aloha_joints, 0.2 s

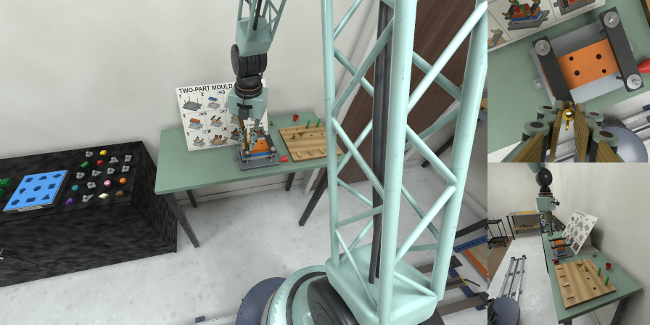R joints -6 28 124 -2 28 38, 629 61 151, 0 -2 -100, -50 -87 1, 17. Torso joints 161. Camera 56 195 726, 63 -13 -76, -20 -98 0
[-0.109, 0.483, 2.171, -0.032, 0.487, 0.658, 0.10, 0.161]

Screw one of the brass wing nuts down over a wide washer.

[-0.104, 0.494, 2.176, -0.002, 0.473, 0.627, 0.05, 0.161]
